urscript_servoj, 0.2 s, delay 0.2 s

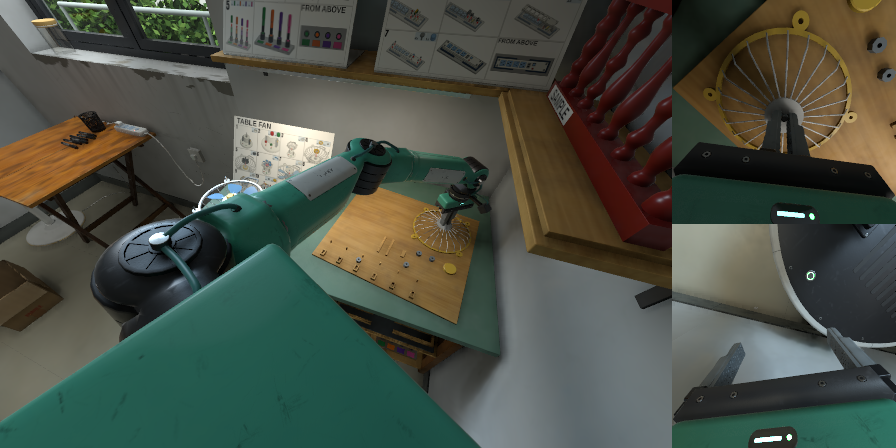R joints -52 10 -5 79 8 -26 44, -81 -305 435, 0 1 -100, 64 77 1, 110. L joints 79 14 -102 40 -86 73 -93, 780 193 839, -1 0 -100, -88 48 1, 9. Torso joints 681. Base. Head 46 49. Camera 107 56 1470, 46 47 -75, 72 -70 0
servoj([-0.9080, 0.1805, -0.0808, 1.3777, 0.1332, -0.4567, 0.7620]) # right
rq_move(0) # right
servoj([1.3722, 0.2509, -1.7727, 0.6934, -1.4928, 1.2685, -1.6190]) # left
rq_move(235) # left
set_torso([0.681])
set_base([0.000, 0.000, 0.0000])
set_head([0.8005, 0.8484])

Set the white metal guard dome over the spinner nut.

servoj([1.4579, 0.4089, -1.7766, 0.9640, -1.5058, 1.3095, -1.5031]) # left
rq_move(255) # left
set_head([0.7986, 0.8486])
